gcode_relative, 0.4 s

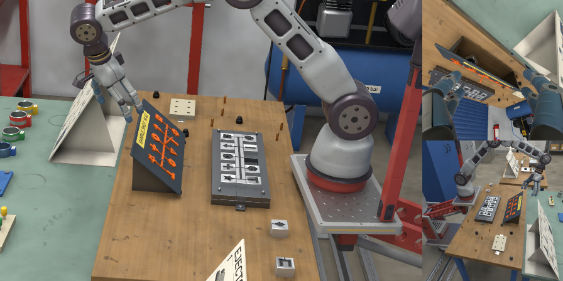R 860 -108 197, -33 -23 -92, 57 -82 0, 110, tips 19 -63 147, 18 62 147, -18 63 147, -18 -63 147. Base. Camera 853 1555 967, -13 -88 -46, -99 10 8

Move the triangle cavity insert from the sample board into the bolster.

G91 G1 X-24.0 Y2.0 Z-24.7 A-2.1 B3.3 C-31.4 S109.9
